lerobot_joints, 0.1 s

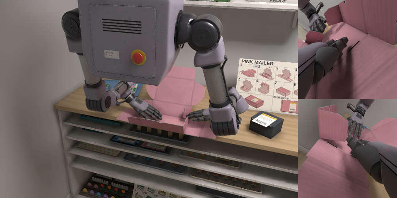R joints 2 17 89 67 -85 -81, 396 -225 861, 0 24 -97, 17 96 23, 29, tips 55 104 74, 30 142 98, 5 152 103, -20 145 97, -44 122 85. L joints 5 -2 84 45 -89 -98, 402 112 831, 9 -19 -98, 11 98 -18, 28, tips 55 -104 74, 30 -142 97, 5 -153 102, -20 -145 97, -44 -120 88. Torso joints 680. Base. Camera -786 -328 1593, 85 29 -44, 33 -94 1
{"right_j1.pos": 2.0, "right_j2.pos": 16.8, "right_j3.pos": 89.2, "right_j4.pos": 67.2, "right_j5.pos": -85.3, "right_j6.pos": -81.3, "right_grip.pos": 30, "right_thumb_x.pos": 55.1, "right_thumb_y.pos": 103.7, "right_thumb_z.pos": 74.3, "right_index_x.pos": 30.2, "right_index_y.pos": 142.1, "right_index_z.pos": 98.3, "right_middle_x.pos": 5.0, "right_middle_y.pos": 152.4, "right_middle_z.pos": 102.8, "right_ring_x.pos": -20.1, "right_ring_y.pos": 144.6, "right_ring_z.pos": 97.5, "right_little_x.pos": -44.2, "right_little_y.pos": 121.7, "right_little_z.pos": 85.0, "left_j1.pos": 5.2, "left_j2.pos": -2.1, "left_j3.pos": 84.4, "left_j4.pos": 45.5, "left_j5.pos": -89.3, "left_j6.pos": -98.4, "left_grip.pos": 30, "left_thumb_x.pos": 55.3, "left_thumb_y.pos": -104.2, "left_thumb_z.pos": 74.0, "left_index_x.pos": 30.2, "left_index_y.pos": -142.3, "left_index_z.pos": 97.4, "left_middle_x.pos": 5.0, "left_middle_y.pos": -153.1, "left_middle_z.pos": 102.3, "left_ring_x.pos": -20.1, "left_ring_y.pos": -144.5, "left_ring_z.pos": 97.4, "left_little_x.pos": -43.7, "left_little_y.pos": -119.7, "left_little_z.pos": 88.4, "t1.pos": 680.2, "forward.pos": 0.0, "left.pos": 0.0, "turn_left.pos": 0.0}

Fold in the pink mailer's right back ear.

{"right_j1.pos": 4.1, "right_j2.pos": 8.8, "right_j3.pos": 87.1, "right_j4.pos": 60.2, "right_j5.pos": -91.1, "right_j6.pos": -80.8, "right_grip.pos": 31, "right_thumb_x.pos": 55.7, "right_thumb_y.pos": 104.4, "right_thumb_z.pos": 74.3, "right_index_x.pos": 30.1, "right_index_y.pos": 143.0, "right_index_z.pos": 96.6, "right_middle_x.pos": 5.0, "right_middle_y.pos": 153.4, "right_middle_z.pos": 101.2, "right_ring_x.pos": -20.2, "right_ring_y.pos": 144.0, "right_ring_z.pos": 98.1, "right_little_x.pos": -44.2, "right_little_y.pos": 121.7, "right_little_z.pos": 84.9, "left_j1.pos": 4.6, "left_j2.pos": -4.1, "left_j3.pos": 84.1, "left_j4.pos": 38.4, "left_j5.pos": -88.4, "left_j6.pos": -98.9, "left_grip.pos": 14, "left_thumb_x.pos": 55.3, "left_thumb_y.pos": -104.3, "left_thumb_z.pos": 73.9, "left_index_x.pos": 28.2, "left_index_y.pos": -127.5, "left_index_z.pos": 111.3, "left_middle_x.pos": 5.0, "left_middle_y.pos": -133.2, "left_middle_z.pos": 119.2, "left_ring_x.pos": -19.9, "left_ring_y.pos": -144.7, "left_ring_z.pos": 97.7, "left_little_x.pos": -44.4, "left_little_y.pos": -122.1, "left_little_z.pos": 85.2, "t1.pos": 679.2, "forward.pos": 0.1, "left.pos": -0.1, "turn_left.pos": 0.0}
